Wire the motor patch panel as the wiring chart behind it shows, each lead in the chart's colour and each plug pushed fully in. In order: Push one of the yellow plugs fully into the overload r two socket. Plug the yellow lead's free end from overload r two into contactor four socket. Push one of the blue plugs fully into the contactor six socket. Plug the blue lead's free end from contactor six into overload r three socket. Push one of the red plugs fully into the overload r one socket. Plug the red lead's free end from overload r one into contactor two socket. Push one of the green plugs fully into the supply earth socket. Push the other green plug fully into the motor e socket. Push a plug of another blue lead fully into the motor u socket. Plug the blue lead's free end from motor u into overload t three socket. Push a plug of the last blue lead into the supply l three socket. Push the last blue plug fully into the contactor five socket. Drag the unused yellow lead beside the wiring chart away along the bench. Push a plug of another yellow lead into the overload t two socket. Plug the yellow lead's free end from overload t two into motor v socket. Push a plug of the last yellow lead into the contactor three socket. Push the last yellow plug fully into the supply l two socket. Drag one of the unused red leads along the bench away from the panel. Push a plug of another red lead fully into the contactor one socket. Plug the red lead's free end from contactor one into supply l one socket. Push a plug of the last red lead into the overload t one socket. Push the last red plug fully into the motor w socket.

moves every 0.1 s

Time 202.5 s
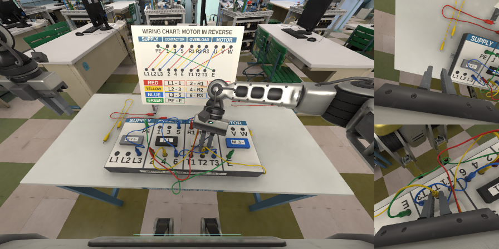C550 R516607306482582446405500532012e588547303 L401577324500600499600500501021e377541260 E500550

R499503499
R500504500501500500500
R500505500
R500506500
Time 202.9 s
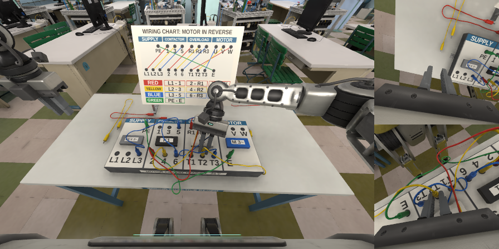C550 R516608306481583447406500533012e589547303 L401577324500600499600500501021e377541260 E500550

R500506500
R500507499
R500508499
R500509499
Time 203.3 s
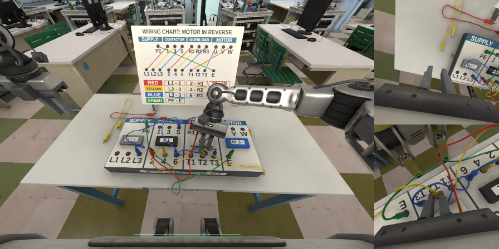C550 R516610306481583447406500533012e588548303 L401577325500600499600500501021e377541260 E500550

R500509499
R500511499
R499513499
R500514499
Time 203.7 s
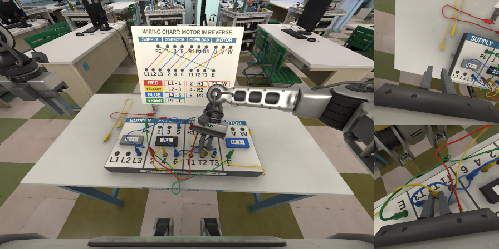C550 R516611307481582446405500533012e588549303 L401577325500600499600500501021e377541260 E500550

R500515499
R500515499
R500517499
R500520499
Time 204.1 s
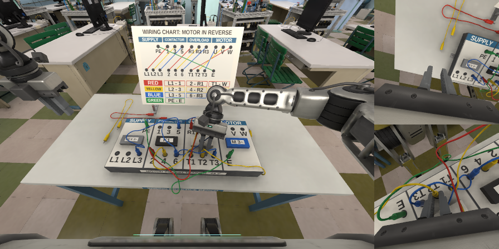C550 R516612307481582445405500532012e587550303 L401577325500600500600500501021e377541260 E500550

R500501501500500500500
R500500500501501499500
hold
hold
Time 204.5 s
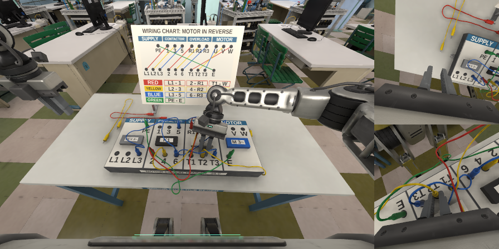C550 R516612306481582445405500533012e588549302 L401577324500600499600500501021e377541260 E500550

R500500500501500500500
hold
hold
R499500499501500499500
R499499499
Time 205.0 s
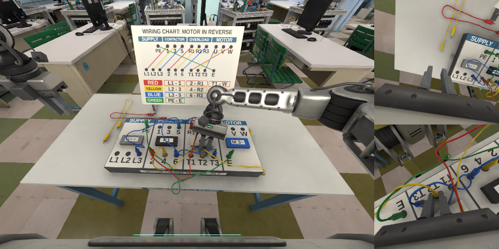C550 R516612306481582446406500533012e588549303 L401577325500600499600500501021e377541260 E500550

R500498499
R500498499501500500500
hold
hold
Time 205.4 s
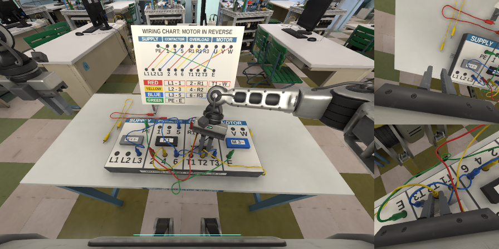C550 R516612306481583448406500533012e588549302 L401577324500600499600500501021e377541260 E500550

R500500500500500500500
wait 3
R500500500500500500510
R500500500500500500509
hold
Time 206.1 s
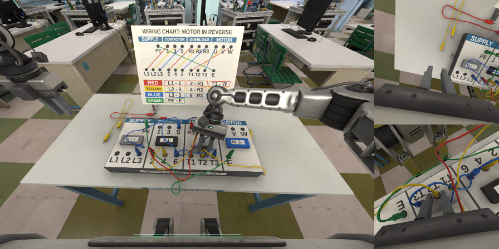C550 R516612306481583448406500533021e588549303 L401577324500600499600500501021e377541260 E500550

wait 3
R501497502
R502494505499500500500
R504491511
R506487515
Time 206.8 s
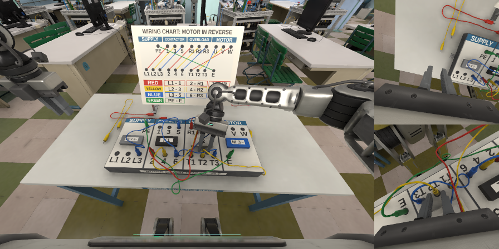C550 R517610308481583447406500533021e588548303 L401577324500600499600500501021e377541260 E500550

R509482520502500500500
R513477522504500500500
R519473522508499499500
R525472520512499499500
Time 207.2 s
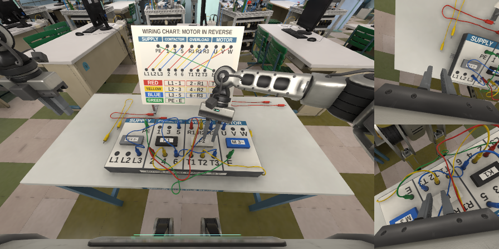C550 R521602316481585450406498533021e591542303 L401577324500600499600500501021e377541260 E500550

R533475517516498499500
R540479514519498499500
R547486513521498498500
R552493513523497498500
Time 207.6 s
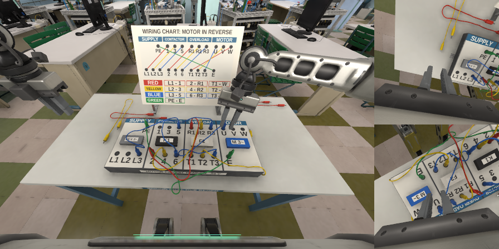C550 R539591324484596477405491529021e605534294 L401577324500600499600500501021e377541260 E500550

R555499513523497497500
R555503513523497497500
R553510513522497496500
R549517512522498496500
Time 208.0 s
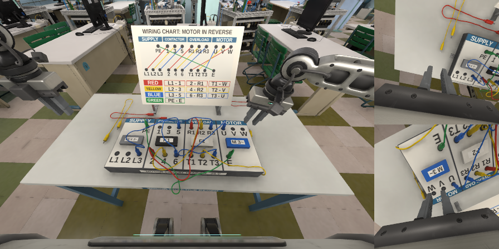C550 R562592330488599510403487520021e621534276 L401577325500600499600500501021e377541260 E500550

R541525511521498496500
R533531509519498496500
R524533507514498496500
R517531505511499497500
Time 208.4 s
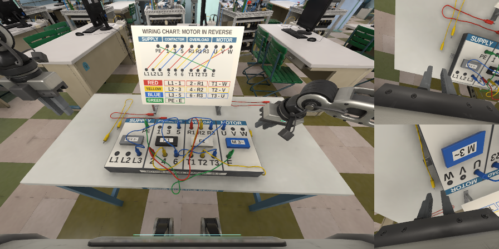C550 R577605334493593535402487514021e627537263 L401577325500600499600500501021e377541260 E500550

R510525503507500498500
R505517501
R501510500
R500505500
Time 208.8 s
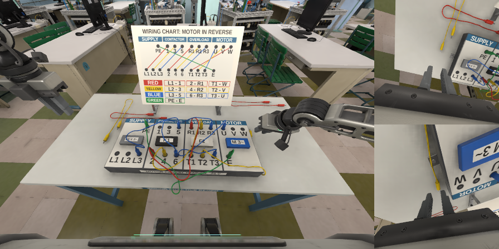C550 R579613335494591541402488513021e628540261 L401577324500600499600500501021e377541260 E500550

R500502500500500500500
hold
hold
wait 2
R499503503500501500496e498498506
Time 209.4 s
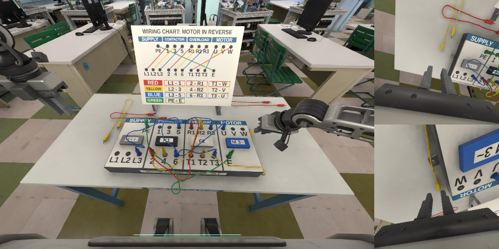C550 R580613335494591541402488513021e628540261 L401577324500600499600500501021e377541260 E500550

R498509507
R497516513500502500500
R497522515500503500500
R497522513500503500500
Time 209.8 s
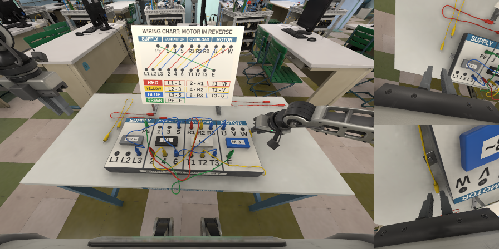C550 R579618339495591541402488515017e625541267 L401577324500600499600500501021e377541260 E500550

R498519509
R499513505
R500507502
R500502500
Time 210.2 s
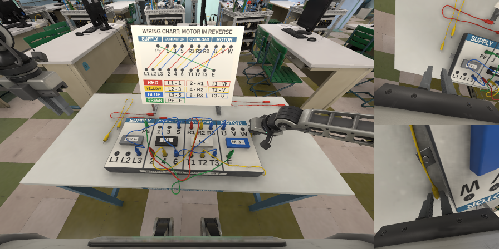C550 R578625342496591541402488517017e623544271 L401577324500600499600500501021e377541260 E500550

R500500500500500500494
R500500500
hold
hold
hold
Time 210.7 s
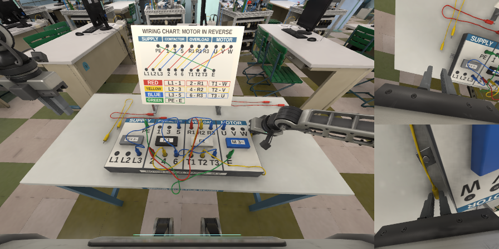C550 R578625342496591541402488517013e623544271 L401577324500600499600500501021e377541260 E500550

R500497500501499500500
R501495500502498500500
R504493501506493500500
R507493502510486500500
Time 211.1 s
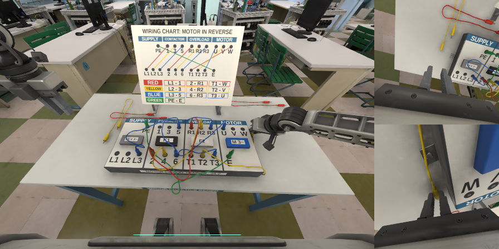C550 R579623343493588546401487509013e624543269 L402577324500600499600500501021e377541260 E500550

R511497502515481499500
R513500503519478498500
R513501503521477497500
R512501503520479497500
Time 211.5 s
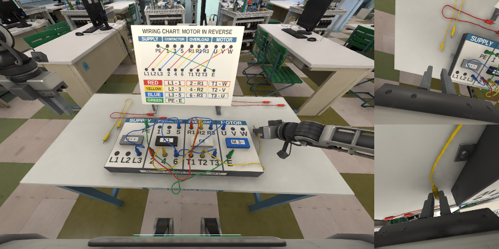C550 R584623344478574564404493475013e628543259 L401577324500600499600500501021e377541260 E500550

R509504501516484497500
R506506500512490498500
R503507500506495499500
R502506500
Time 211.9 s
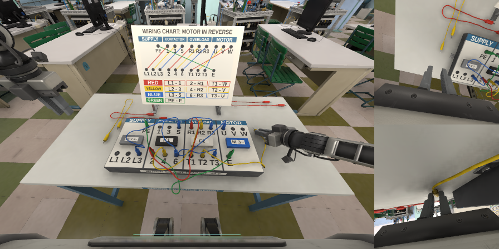C550 R586625344470565570408500461013e629546254 L401577325500600499600500501021e377541260 E500550

R500505501
R500507501
hold
R500506500499500499493
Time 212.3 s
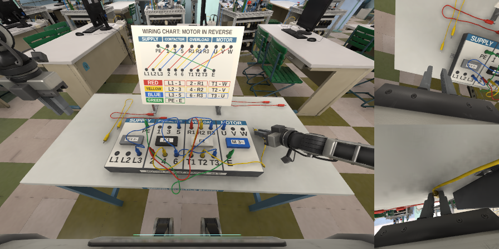C550 R586626344470564571408500461013e629547254 L402577325500600499600500501021e377541260 E500550

R500504500500500500493
R500504500500501500494
R500504500499501500500
hold
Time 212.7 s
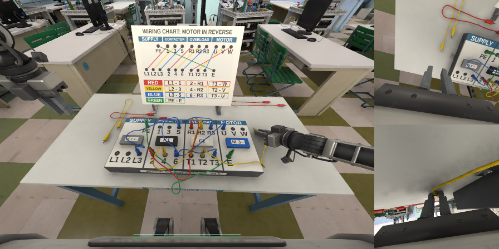C550 R586626344470564571408500461012e629548254 L402577325500600499600500501021e377541260 E500550

hold
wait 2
R500500500
R500495500
R499485501497501501500
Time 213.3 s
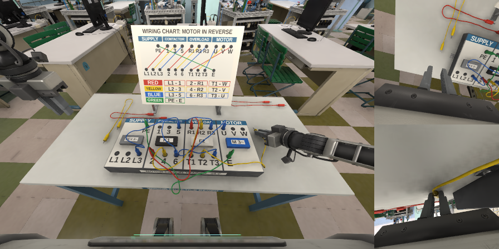C550 R586625344471565571408500461012e629547254 L401577324500600499600500501021e377541260 E500550

R498478501495501503500e502482503
R496477501492502505500
R496481499490502506500
R494482500489502506500
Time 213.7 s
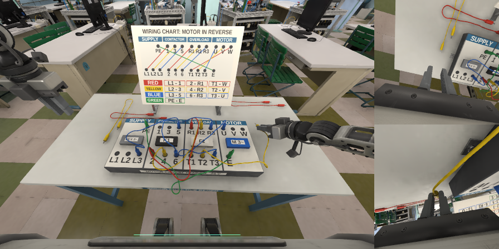C550 R585617344469569566407492464012e630539255 L402577325500600499600500501021e377541260 E500550

R493480500484504508500
R489476499477506511500
R487472499473508512500
R486472499471509511500
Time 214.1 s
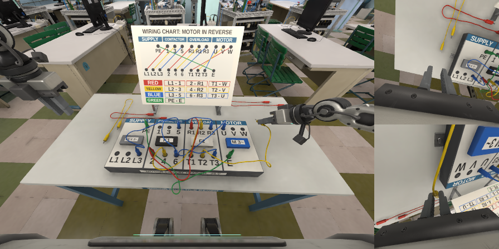C550 R582608344463580548407472476012e629536258 L401577325500600499600500501021e377541260 E500550

R487472498470509509500
R487472498470510507500
R486474499470511505500
R483478500470511503500e480488537
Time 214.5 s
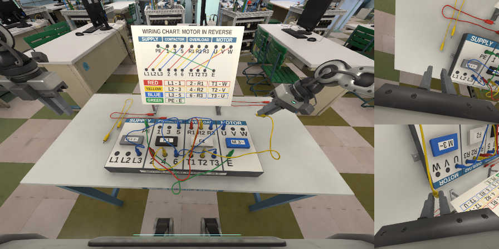C550 R576594344457590512411456510012e624532270 L401577324500600499600500501021e377541260 E500550

R479485501470511501500e475489541
R476491503470511499500e469492543
R473497504470510498500
R472499505470510496500
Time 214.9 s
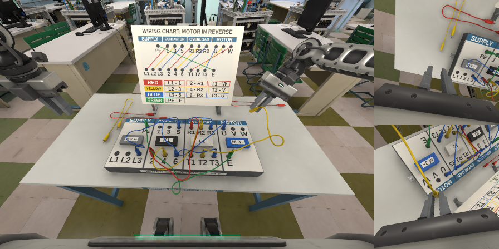C550 R566589345457588479415468541012e611529288 L401577324500600499600500501021e377541260 E500550

R474504504472509494500
R477510504475508493500
R483517503481506494500
R489525502487504496500
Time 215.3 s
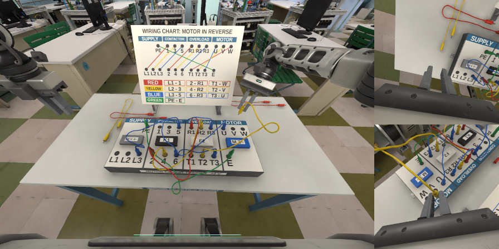C550 R556592346460580455418492557012e592534303 L401577324500600499600500501021e377541260 E500550

R495528500493503498500
R498527498497501499500
R499520495
R498513491e508498496
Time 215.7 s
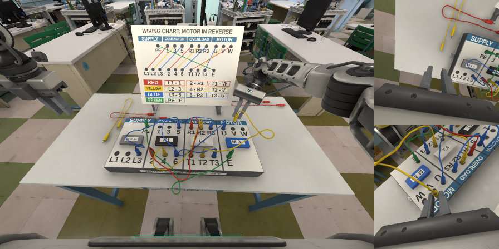C550 R554603345461576448420500560012e585541305 L401577324500600499600500501021e377541260 E500550

R498506489e513494495
R498501488
R498500490
R499499494
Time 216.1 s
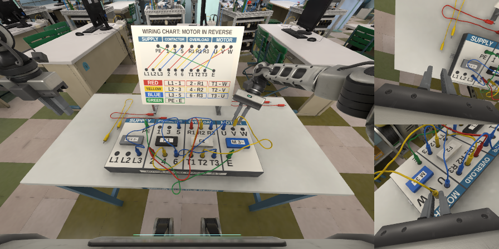C550 R553606341461577449420500560012e591539303 L401577325500600499600500501021e377541260 E500550

R499499497
hold
hold
hold
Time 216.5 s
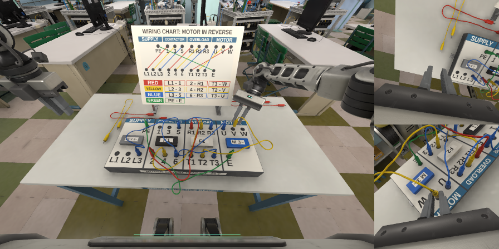C550 R553606340461577449420500560012e592539302 L401577324500600499600500501021e377541260 E500550

hold
hold
R500501500
R500503500501500499500
R500505499
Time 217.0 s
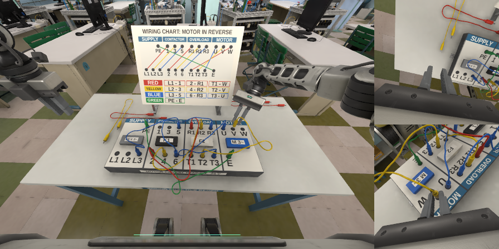C550 R553606339462577449420500560012e592539302 L401577324500600499600500501021e377541260 E500550

R501505499501500499500
R500506500
R500506501
R500506500
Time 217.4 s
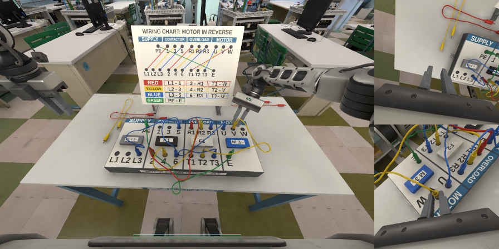C550 R553608339462578450420500560012e592540302 L401577325500600499600500501021e377541260 E500550

R500506500
R500508500
R500510500
R500510500
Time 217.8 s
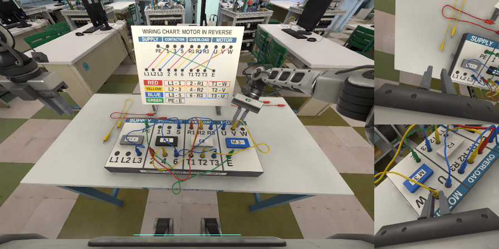C550 R553610340462577449420500560012e591541303 L402577325500600499600500501021e377541260 E500550

R500511500
R500513500
R500515500
R500517499
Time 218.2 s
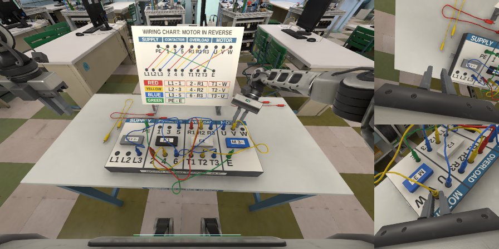C550 R553610340461577449420500560012e590542304 L402577325500600499600500501021e377541260 E500550

R500517499
R500517499
R500520499
R500522499
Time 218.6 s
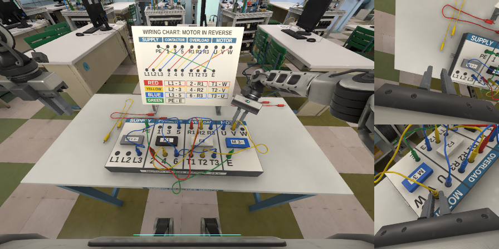C550 R553611340461576448420499560013e590543304 L402577325500600500600500501021e377541260 E500550

R500524499
R500525499
R500523499
R500501502500500500500 L501501502
